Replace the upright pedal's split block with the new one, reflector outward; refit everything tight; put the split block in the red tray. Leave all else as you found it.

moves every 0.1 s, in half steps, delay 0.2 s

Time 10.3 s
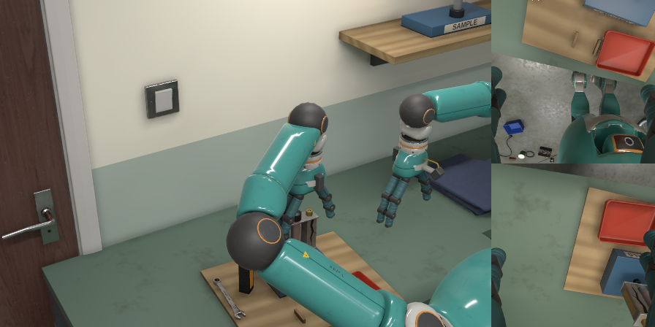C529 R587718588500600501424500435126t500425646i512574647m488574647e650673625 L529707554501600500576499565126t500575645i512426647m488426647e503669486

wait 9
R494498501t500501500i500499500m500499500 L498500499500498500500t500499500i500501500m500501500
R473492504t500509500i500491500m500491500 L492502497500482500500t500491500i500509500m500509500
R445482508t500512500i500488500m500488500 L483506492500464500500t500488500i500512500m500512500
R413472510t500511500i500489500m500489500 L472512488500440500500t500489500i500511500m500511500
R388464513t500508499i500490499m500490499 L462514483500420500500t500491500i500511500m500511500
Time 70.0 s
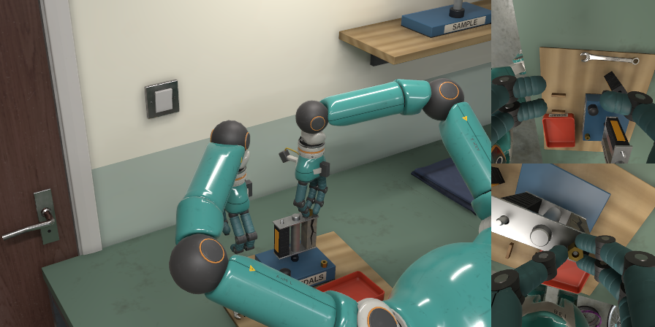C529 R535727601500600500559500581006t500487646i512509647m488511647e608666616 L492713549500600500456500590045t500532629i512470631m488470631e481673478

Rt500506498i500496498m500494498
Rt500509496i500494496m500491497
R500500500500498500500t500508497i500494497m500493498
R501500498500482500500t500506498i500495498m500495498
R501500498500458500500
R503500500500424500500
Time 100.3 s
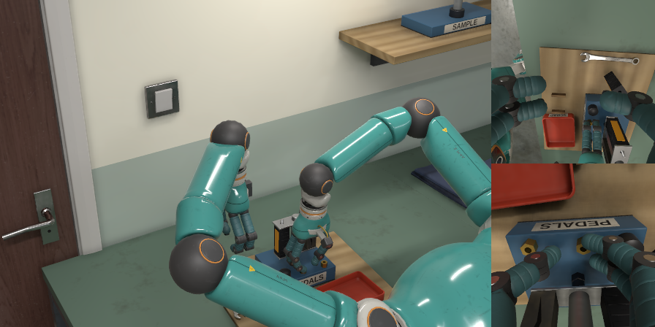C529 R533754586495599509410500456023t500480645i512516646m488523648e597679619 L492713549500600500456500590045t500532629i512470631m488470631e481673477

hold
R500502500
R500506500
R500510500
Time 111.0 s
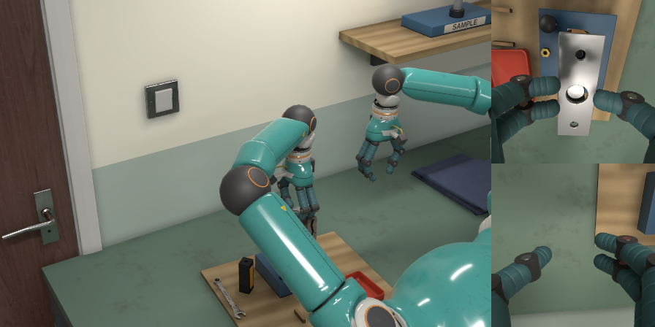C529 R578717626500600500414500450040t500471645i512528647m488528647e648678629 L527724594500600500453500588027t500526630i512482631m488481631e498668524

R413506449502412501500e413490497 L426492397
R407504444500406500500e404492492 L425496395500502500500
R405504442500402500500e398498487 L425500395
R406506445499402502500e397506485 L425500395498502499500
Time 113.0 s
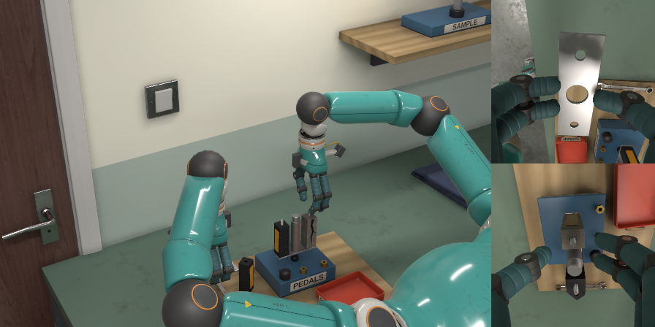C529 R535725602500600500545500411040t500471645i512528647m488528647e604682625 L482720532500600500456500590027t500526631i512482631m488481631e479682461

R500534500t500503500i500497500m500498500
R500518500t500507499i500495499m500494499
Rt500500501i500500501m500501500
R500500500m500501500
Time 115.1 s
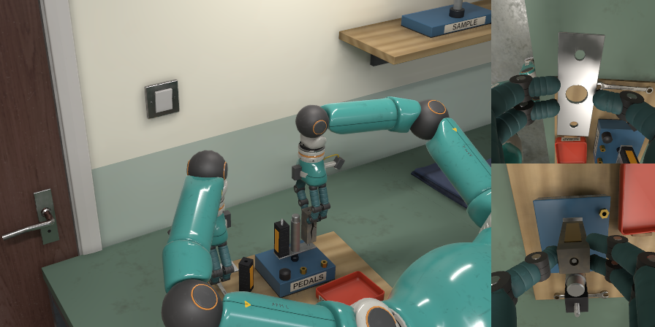C529 R535724602500600500545500411022t500481645i512520646m488520646e604681625 L482720532500600500456500590027t500526630i512481632m488481631e479683461

R501420498
R501436498
R500462500
hold
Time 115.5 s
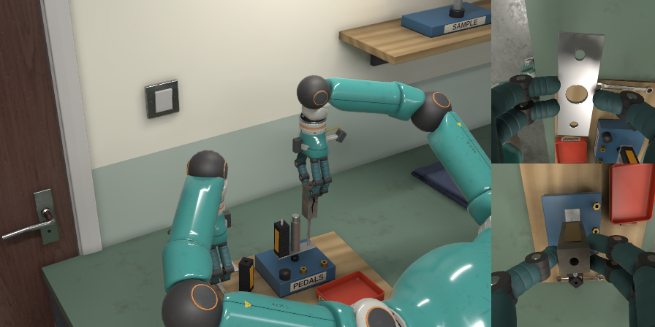C529 R535708602500600500545500411022t500481645i512520646m488520646e603674620 L482720532500600500456500590027t500526630i512481632m488481631e479683461

R500502500500498500500
hold
hold
R516502480
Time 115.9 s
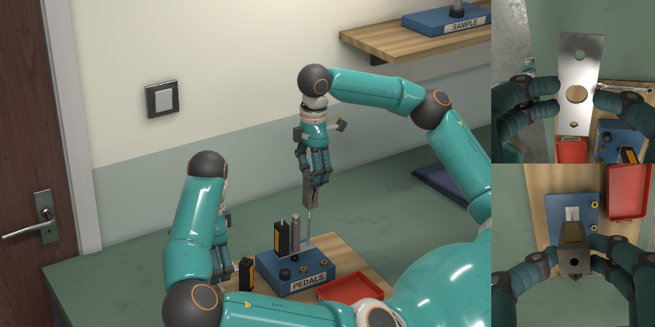C529 R535706602500600500545500411022t500481645i512520646m488520646e603673619 L482720532500600500456500590027t500526630i512481632m488481631e479683461

R535502456e522490505
R553502430e532484505
R567504413e534480502
R574510408e531480499
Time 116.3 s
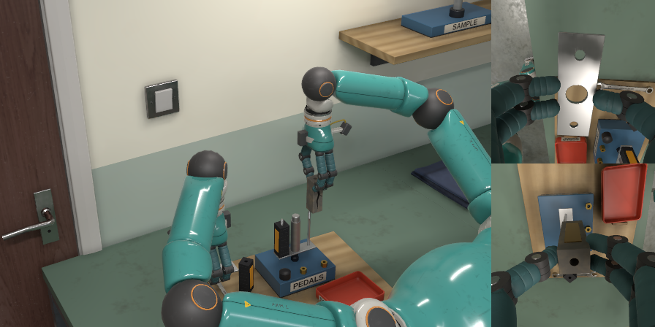C529 R541707593500600500545500411022t500481645i512520646m488520646e607672620 L482720532500600500456500590027t500526630i512481632m488481631e479683461

R570524412500502497500e524484499
R550556437e512502507
R529592464e501524518
R511614486e491538524
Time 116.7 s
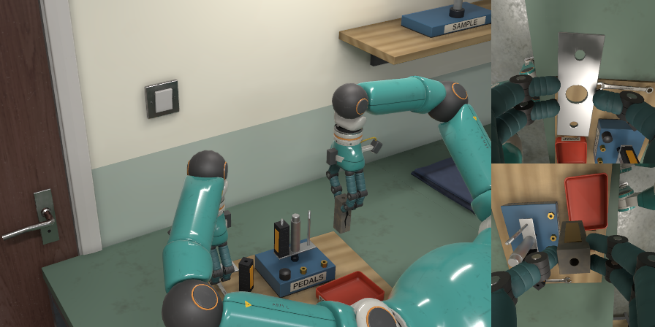C529 R555713575500600501545501411022t500481645i512520646m488520646e612669620 L482720532500600500456500590027t500526630i512481632m488481631e479682461

R502614497e486544524
R500592500e485538519
R500566500e490528513
R500534500e495514506
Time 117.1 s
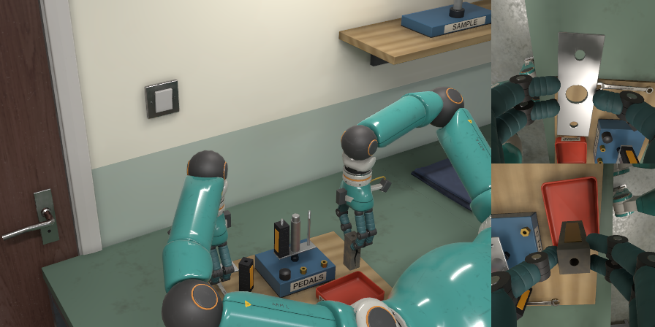C529 R556734574500600500545500411022t500481645i512520646m488520646e610677625 L482720532500600500456500590027t500526630i512481632m488481631e479682461

Re499504502
hold
hold
R502518501
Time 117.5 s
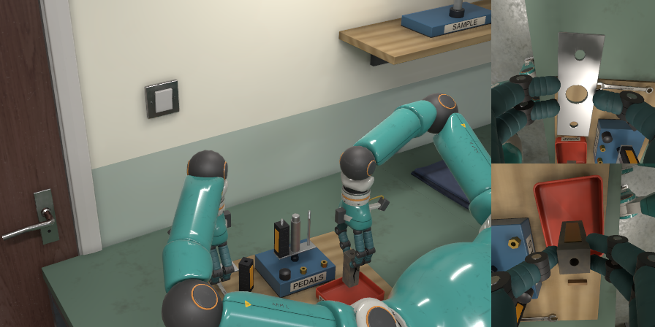C529 R556741573500600500545500411022t500481645i512520646m488520646e609679626 L482720532500600500456500590027t500526630i512481632m488481631e479683461

R506538502
R506544502
R503536502
R503526500
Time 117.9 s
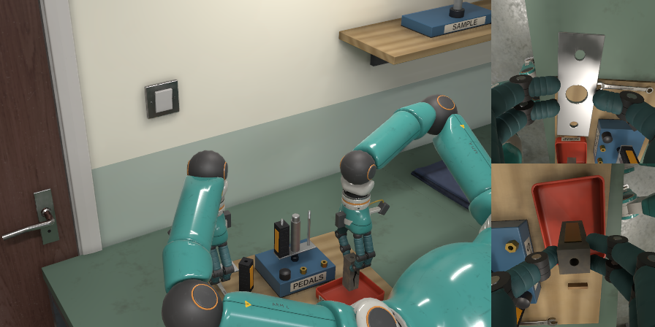C529 R557747574500600500545500411022t500481645i512520646m488520646e609682627 L482720532500600500456500590027t500526630i512481632m488481631e479683461

R503520500
R500510500
hold
hold
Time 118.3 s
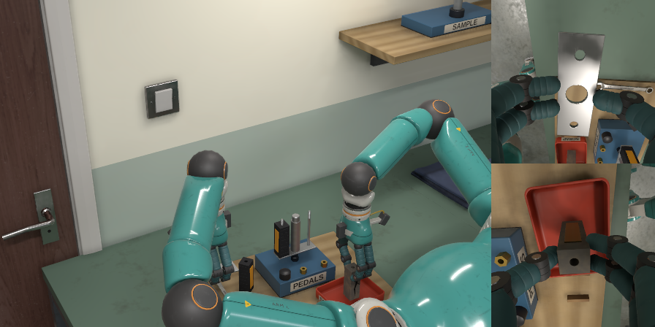C529 R557751574500600500545500411022t500481645i512520646m488520646e608684628 L482720532500600500456500590027t500526630i512481632m488481631e479683461

R500504500t500515494i500487496m500487496
Rt500505499i500496499m500496499
Rt500499500i500501500m500501500
Rt500498500i500502500m500502500
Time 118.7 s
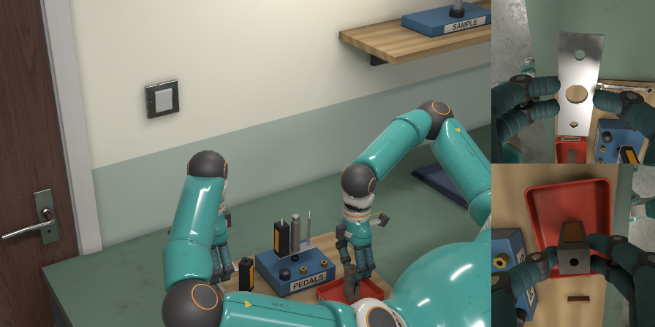C529 R557751574500600500545500411023t500480645i512520646m488520646e608684628 L482720532500600500456500590027t500526630i512481632m488481631e479682461

Rt500497500i500503500m500503500
Rt500496500i500504500m500504500
Rt500492500i500507500m500507500
hold
Rt500496500i500504500m500504500
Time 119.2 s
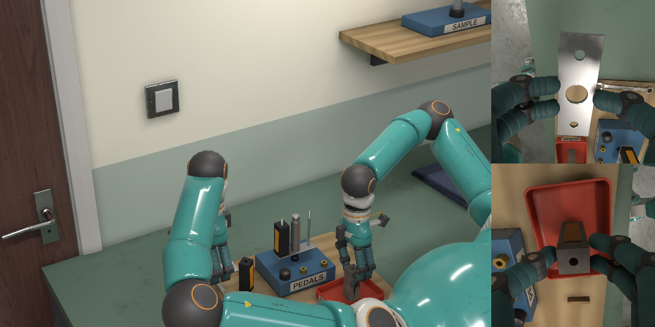C529 R557752574500600500545500411031t500476645i512524647m488524646e608685628 L482720532500600500456500590027t500526630i512481632m488481631e479683461

hold
R500496500
R500474500e509480495
R500444500
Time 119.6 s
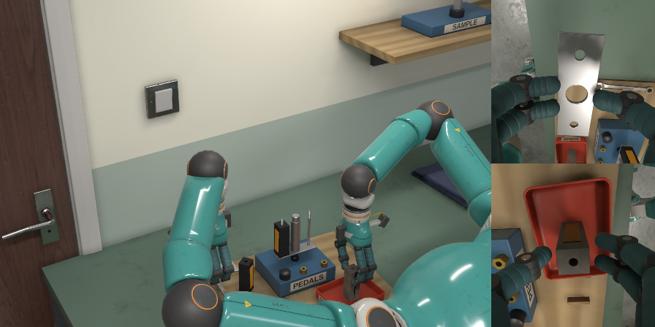C529 R557752574500600500545500411041t500471645i512528647m488529646e608685628 L482720532500600500456500590027t500526630i512481632m488481631e479683461

R500412500
R497390500
R480388502500508500500e506454474
R457400506500518500500e487456464
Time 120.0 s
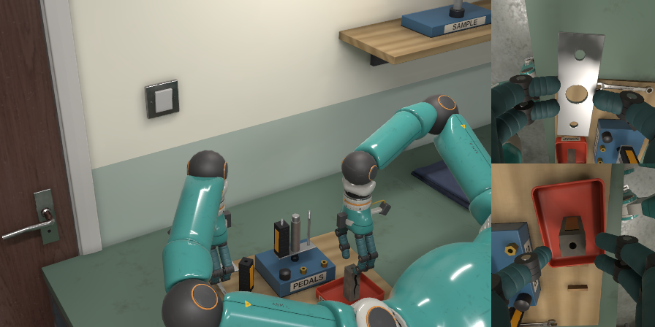C529 R557734574500600500545500411041t500471645i512529647m488529646e611677625 L482720532500600500456500590027t500526630i512481632m488481631e479682461

R420436510500534500500e457472461
R391472515500546500500e432488456
R378494518501552498500e421498452
R375500518502554501500e417506447
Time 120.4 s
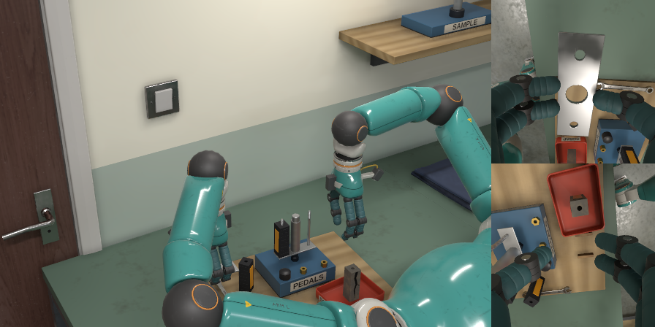C529 R545720576500600499528499404041t500471645i512529647m488529646e603671617 L482720532500600500456500590027t500526630i512481632m488481631e479682461

R374502520502554501500e416510438
R377506520502552501500
R385510519502548501500
R395518516502544501500
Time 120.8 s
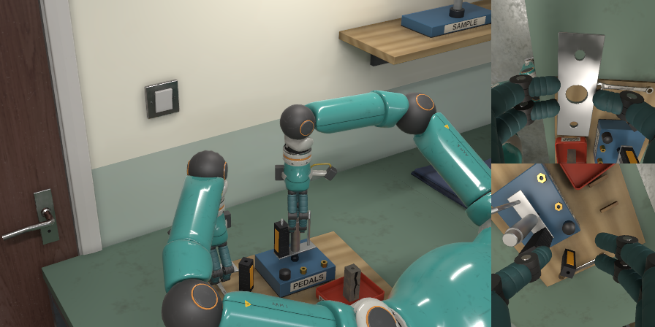C529 R519719580501600500490500401041t500471645i512529647m488529646e585673604 L482720532500600500456500590027t500526630i512481632m488481631e479682461

R422548512502532501500
R453586508502520501500e469546488
R478594508500510503500e488536516
R493576502
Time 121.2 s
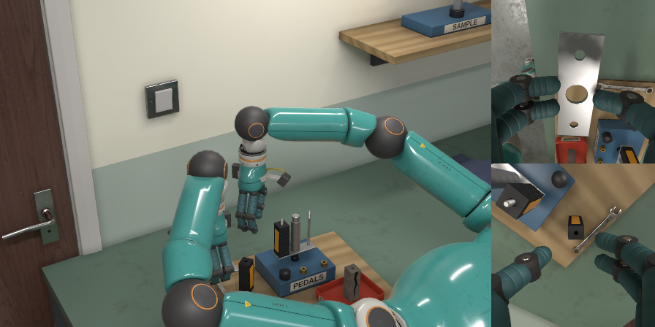C529 R499729583501600500462500408041t500471645i512529647m488529646e572682594 L482720532500600500456500590027t500526630i512481632m488481631e479683461

R500546500
hold
hold
hold
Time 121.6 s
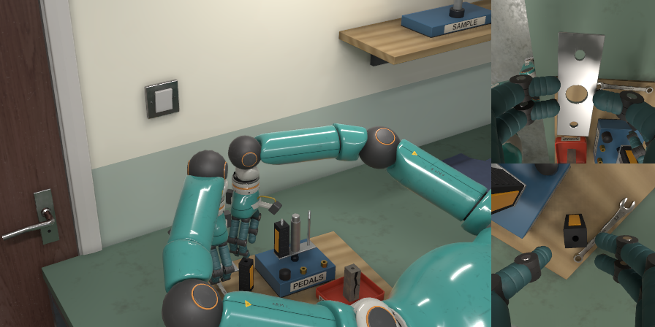C529 R498740584500600500460500408041t500471645i512529647m488529646e572686598 L482720532500600500456500590027t500526630i512481632m488481631e479683461

R498526499
R498552496t500504500i500496500m500496500
R498560496t500507498i500494499m500495499 Lt500491494i500505498
R498546499t500503500i500497500m500497500
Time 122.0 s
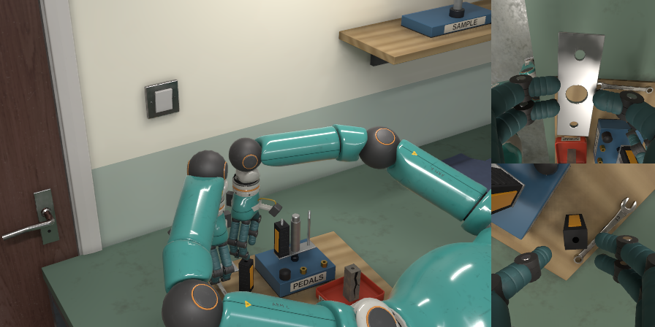C529 R498745583500600500460500408040t500471645i512528647m488528646e571689599 L482720532500600500456500590027t500526630i512481632m488481631e479683461

R500526500t500509498i500493499m500493499
Rt500517495i500487497m500487497
Rt500498501i500501501m500500501 Lt500492496
R500500500t500497502i500501501m500501501
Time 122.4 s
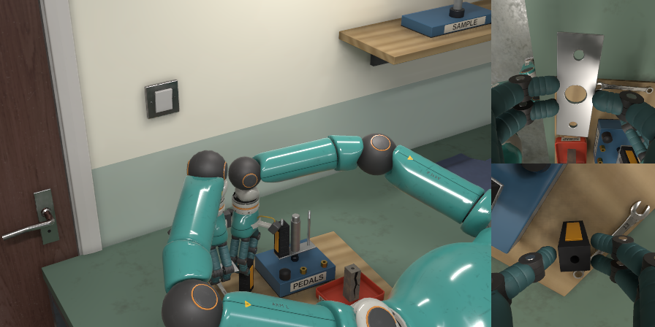C529 R498752583500600500460500408024t500480644i512521646m488522646e571692600 L482720532500600500456500590027t500525629i512480632m488480632e479683461

Rt500508498i500493498m500493498
Rt500523491i500482494m500482494
Rt500530484i500475490m500476490
Rt500528486
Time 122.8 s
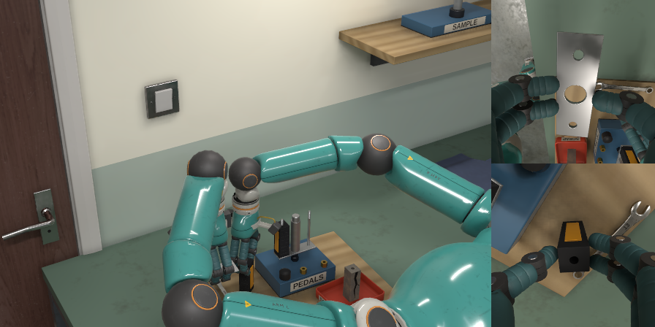C529 R498752583500600500460500408024t500480645i512521646m488521646e571692600 L482720532500600500456500590027t500525629i512480632m488480632e479683461

Rt500527486i500476490m500477491
hold
hold
R500474500e502482491
R500444500e502470484
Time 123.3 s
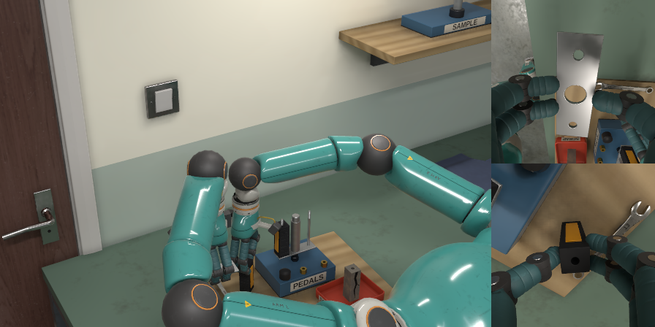C529 R498752583500600500460500408019t500483644i512519646m488519646e571692600 L482720532500600500456500590027t500525629i512480632m488480632e479683461

R500410500e502460476 Lt500493497i500507497m500508496
R501390498e501458467
R500376497e496456453
R501378498e489464443
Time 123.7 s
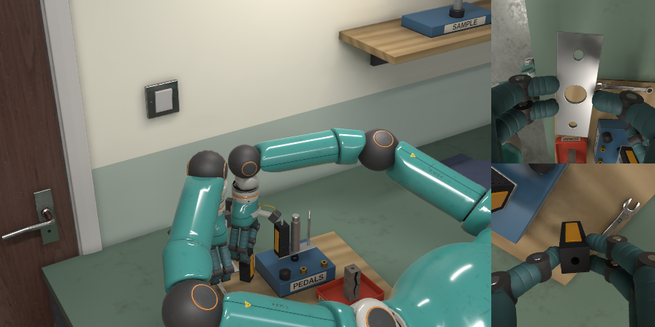C529 R498738583500600500460500408019t500483644i512519646m488519646e571684595 L482720532500600500456500590027t500525629i512481632m488480632e479682461

R505380504503496500500e491468434
R514394508503488500500e492474440
R532430515500478500500e518468499
R547468525500468500500e546466557
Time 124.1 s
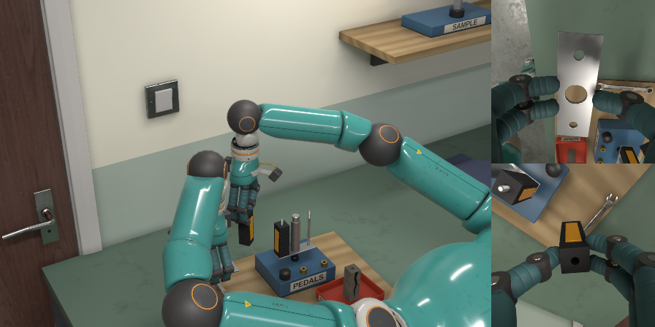C529 R499712584500600500462500407019t500483644i512519646m488519646e570677583 L482720532500600500456500590027t500525630i512481632m488481631e479682461

R556488532500464500500e557472579
R571492539500454500500e571478587
R592494548500438500500e588484601
R606498554500430500500e597492600
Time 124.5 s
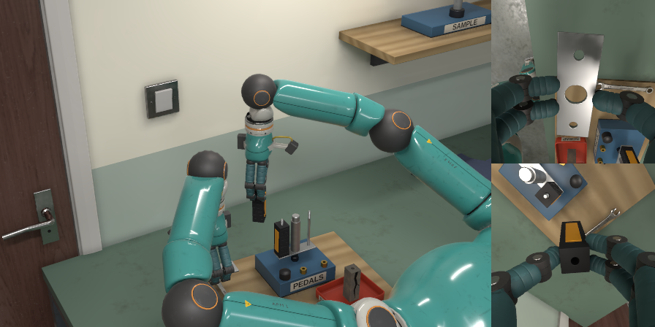C529 R509705589500600500485500401019t500483644i512519646m488519646e582670598 L482720532500600500456500590027t500525630i512481632m488481631e479683461

R604500552498432499500e594502585
R580508541498446499500e571510562
R550518524498464499500
R523518510501482498500
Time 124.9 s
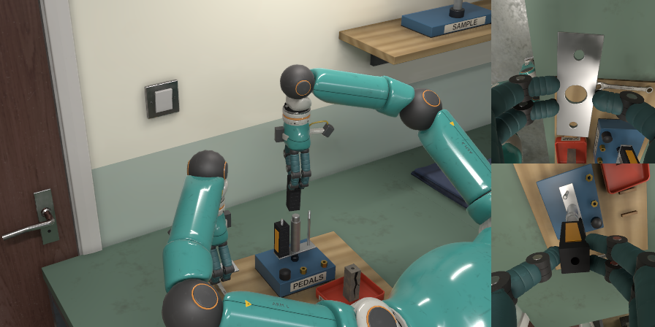C529 R532705600499600500537500407019t500483644i512519646m488519646e601670616 L482720532500600500456500590027t500525630i512481632m488481631e479682461

R508510503
hold
hold
hold
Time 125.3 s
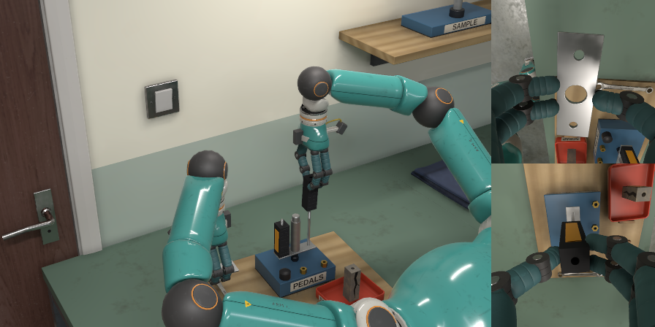C529 R535708602500600501544501410019t500483644i512519646m488519646e604672619 L482720532500600500456500590027t500525630i512481632m488481631e479682461

R500510500
R501518498498502499500
R501522498
R501518498
R500512500
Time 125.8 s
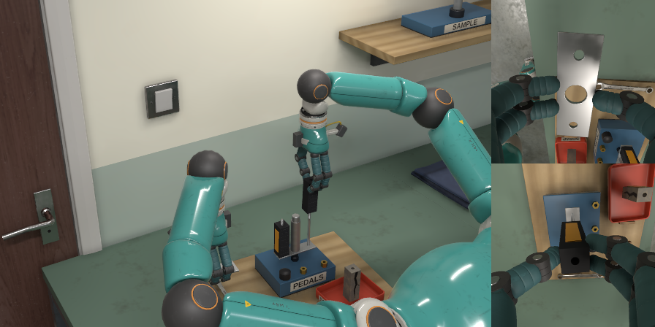C529 R535710601500600500543500410019t500483644i512519646m488519646e604673620 L482720532500600500456500590027t500525630i512481632m488481631e479682461

hold
hold
hold
R500520500
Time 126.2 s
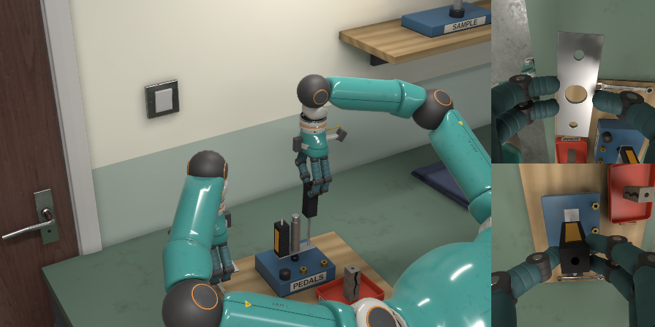C529 R535712601500600500543500410019t500483644i512519646m488519646e604674620 L482720532500600500456500590027t500525630i512481632m488481631e479682461

R499540502t500526488m500477490
R499556504e506518515
R499560504e504518514
R499562502e502522514
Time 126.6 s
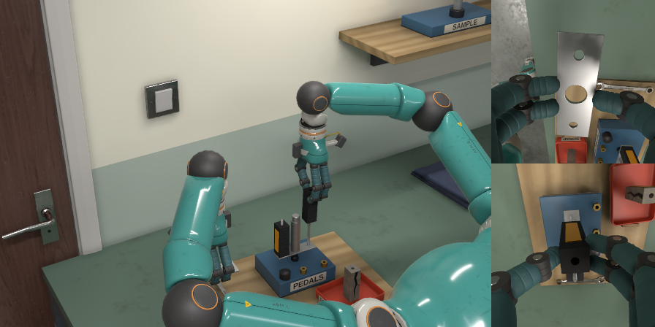C529 R535719602500600500544500410019t500483644i512519646m488519646e605676622 L482720532500600500456500590027t500525630i512481632m488481631e479682461

R499560502 L500500500t500493498m500508495
R500550503
R499538504
R499528502
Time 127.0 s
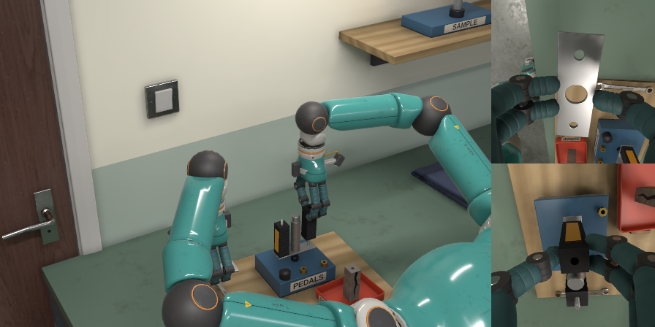C529 R535731602501600500544500410019t500482644i512519646m488519646e605681625 L482720532500600500456500590027t500526630i512482632m488481630e479683461

R499524502
hold
R499508502
Lt500492496m500506498
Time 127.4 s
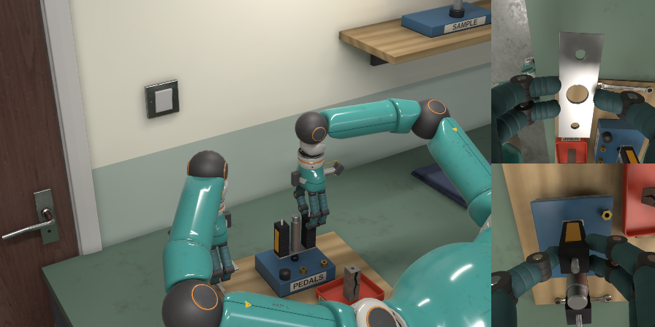C529 R535734602500600500544500410019t500482644i512519646m488519645e605683626 L482720532500600500456500590027t500526631i512482631m488482630e479683461

hold
hold
R499504502
R499500502t500520491i500482494m500482494
Rt500507497i500494498m500494498
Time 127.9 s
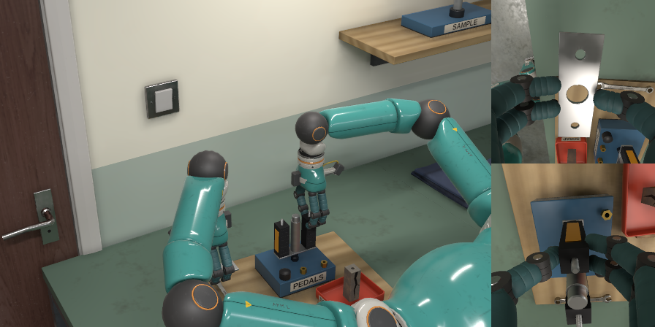C529 R535734602501600500544500410020t500482644i512519646m488519646e605683626 L482720532500600500456500590027t500526631i512482631m488482630e479683461

Rt500499500i500501500m500501500
Rt500498500i500502500m500502500
Rt500497500i500502500m500503500
Rt500497500i500503500m500503500
R500500500t500493500i500505500m500505500
Ri500506500m500505500
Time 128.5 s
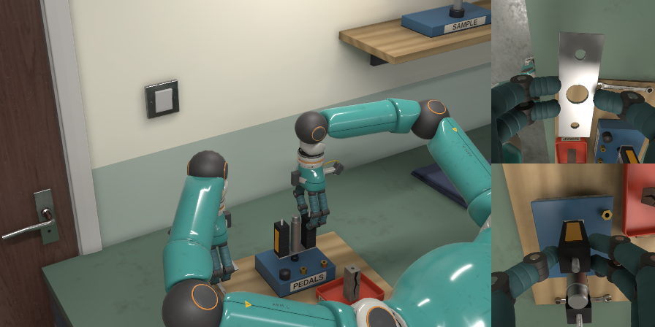C529 R535734602500600500544500410026t500479644i512522646m488522646e605683626 L482720532500600500456500590027t500526631i512482631m488482630e479683461

Rt500495501i500504501m500503501
Ri500501501
R500496500 L502500504
R500476500i500499500 L517500524
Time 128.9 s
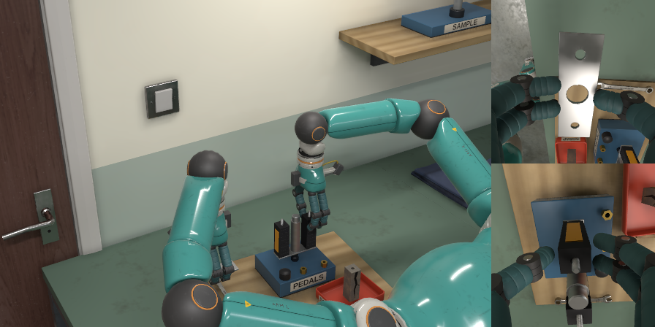C529 R535734602500600500544500410038t500473645i512528647m488527646e605683626 L482720532500600500456500590027t500526631i512482631m488482630e479683461

R502450501e504474488 L534500550
R505428504500506500500e508464483 L556500578
R515422510500516500500t500504500i500495500m500495500e516466487 L569498599e509454594
R538448523500538500500t500505500i500494500m500494500e540476501 L578500608501498498500e516456608
